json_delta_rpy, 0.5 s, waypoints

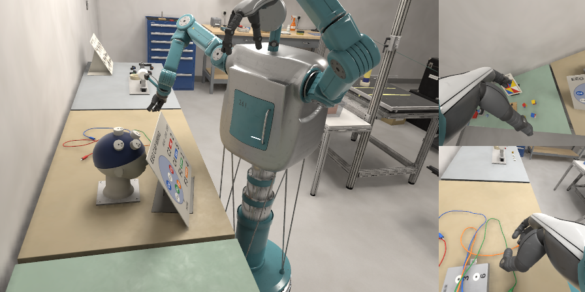R 221 -546 183, 50 -20 -84, -79 -50 -35, 17, tips 17 25 107, 17 69 108, 6 44 74. L 428 194 646, 0 0 -100, -100 0 0, 96, tips 15 12 123, 21 -106 124, 4 -106 125. Base. Camera 1063 769 793, -64 -63 -45, -73 68 8

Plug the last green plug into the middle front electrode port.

{"right": {"position": {"x": -3.3, "y": 40.6, "z": -54.1}, "rotation": {"roll": -14.2, "pitch": -1.5, "yaw": 31.2}, "grip": 0.18, "thumb": {"thumb_x": -0.2, "thumb_y": -0.4, "thumb_z": 0.0}, "index": {"index_x": 0.7, "index_y": 0.6, "index_z": -0.5}, "middle": {"middle_x": 0.0, "middle_y": 0.0, "middle_z": 0.1}}, "left": {"position": {"x": 0.0, "y": -0.1, "z": 0.0}}, "base": {"forward": -0.2, "left": -0.1, "turn_left": 0.0}}
